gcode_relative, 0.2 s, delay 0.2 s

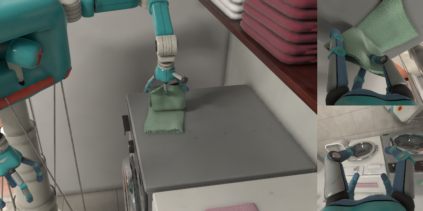R 395 -249 988, 25 11 -96, 16 98 15, 87, tips 0 -50 123, 50 0 123, 0 50 123, -50 0 123. L 380 412 972, -15 22 -96, 58 -77 -27, 2, tips 0 7 124, 83 0 119, 0 -9 127, -75 0 122. Camera 1036 -570 1619, -49 70 -52, 82 58 0

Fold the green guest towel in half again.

T1 G91 G1 X0.0 Y0.0 Z0.0 A0.0 B0.0 C0.0 S86.7
T2 G91 G1 X-13.2 Y18.1 Z24.3 A-3.2 B-2.3 C-0.9 S0.0
